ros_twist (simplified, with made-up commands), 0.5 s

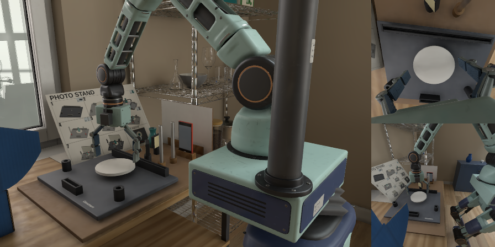R 533 34 821, 1 0 -100, -93 -36 -1, 138. Base. Camera -255 569 1189, 64 -72 -26, -75 -66 -1

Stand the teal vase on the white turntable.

twist: {linear: {x: 0.091, y: -0.202, z: 0.077}, angular: {x: -0.14, y: -0.07, z: -0.01}}
gripper: {position: 0.095}
cmd_vel: {linear: {x: 0.000, y: 0.000}, angular: {z: 0.000}}
